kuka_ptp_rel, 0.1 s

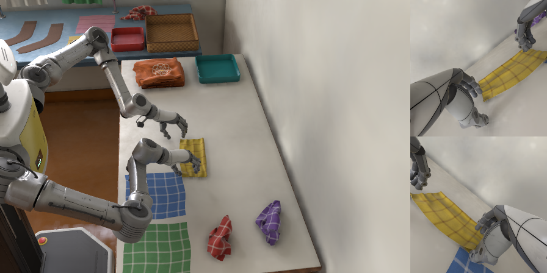R joints 62 22 -86 101 8 -78 96, 637 86 31, 27 5 -96, 95 15 27, 47, tips 13 18 134, 25 82 135, 6 82 135, -11 82 131. L joints 58 75 -99 119 -8 -48 110, 609 300 30, 27 -2 -96, -96 7 -27, 49, tips 13 -16 135, 25 -81 136, 7 -82 136, -11 -82 131. Torso joints 675. Base. Camera 537 -1078 1288, 11 73 -68, 99 -13 2

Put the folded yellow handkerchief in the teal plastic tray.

R: PTP_REL {A1 0.07, A2 0.02, A3 0.57, A4 0.81, A5 1.95, A6 -0.73, A7 -0.61}
R: GRIP(46.1)
L: PTP_REL {A1 0.75, A2 0.35, A3 -0.55, A4 0.76, A5 2.14, A6 0.16, A7 -1.09}
L: GRIP(45.6)
